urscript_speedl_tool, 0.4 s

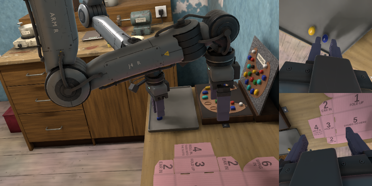R 157 408 630, 0 100 0, -7 0 -100, 94. L -3 568 880, 0 100 0, 33 0 -95, 24. Base. Camera 609, -6 48 88, 99 13 0

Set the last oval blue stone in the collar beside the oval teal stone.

speedl(in_tool([0.000, 0.000, 0.000, 0.00, 0.00, 0.00]), a=5) # right
rq_move(0) # right
speedl(in_tool([-0.001, -0.001, 0.016, 0.00, 0.00, 0.00]), a=5) # left
rq_move(190) # left
set_base([0.000, 0.000, 0.000])
